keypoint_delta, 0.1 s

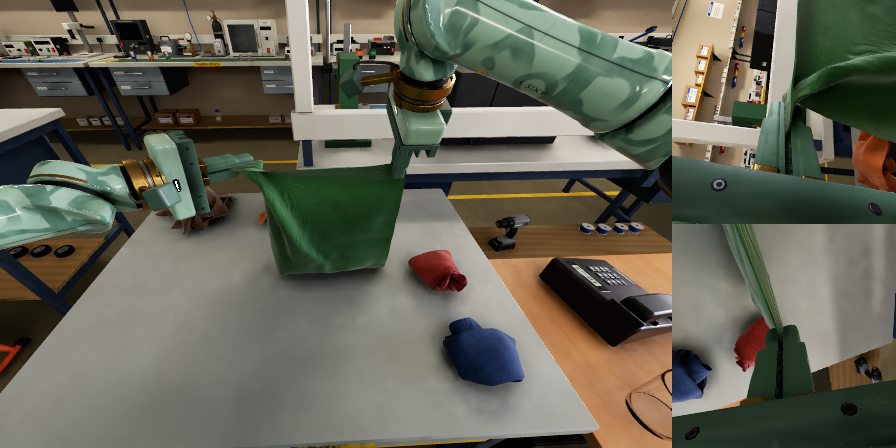R 101 203 381, -1 96 28, -5 -28 96, 2. L -149 193 383, 75 11 65, -8 99 -7, 2. Base. Head -3 40. Camera 1273, 0 64 76, 100 0 0

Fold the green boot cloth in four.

R501516488501501494502505486 L501513484500504498500513498 B500500500
